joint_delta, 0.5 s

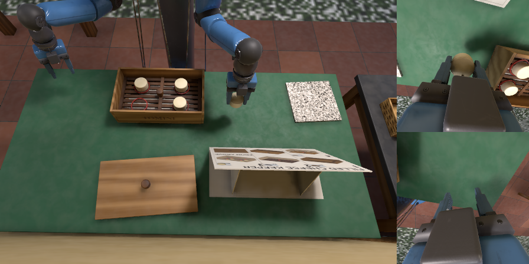R joints 15 -9 127 0 -108 -60, 384 -301 133, 17 -5 -98, 69 -71 15, 56. L joints 38 -12 128 3 -109 -22, 314 383 125, 12 3 -99, 26 -97 0, 52. Torso joints 738. Base. Camera 779 359 847, -38 -10 -92, -27 96 1

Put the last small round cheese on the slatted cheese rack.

L236467548481503758496 B500500500
